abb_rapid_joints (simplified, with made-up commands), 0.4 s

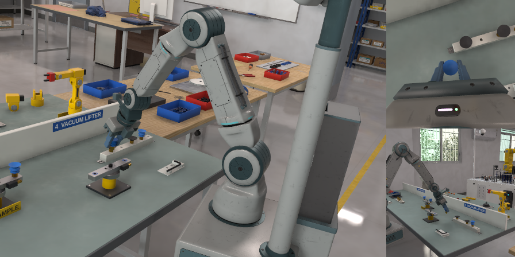R joints 5 24 -14 123 16 5 -6, 550 -170 102, 44 -21 -87, -44 -90 0, 32. Torso joints 505. Camera -64 1099 717, 24 -91 -35, -94 -30 14
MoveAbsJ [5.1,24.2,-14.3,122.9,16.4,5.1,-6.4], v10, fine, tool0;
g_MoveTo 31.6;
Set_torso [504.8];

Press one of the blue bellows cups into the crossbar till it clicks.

MoveAbsJ [-27.5,20.6,-35.6,129.2,10.7,6.9,12.4], v400, fine, tool0;
g_MoveTo 21.6;
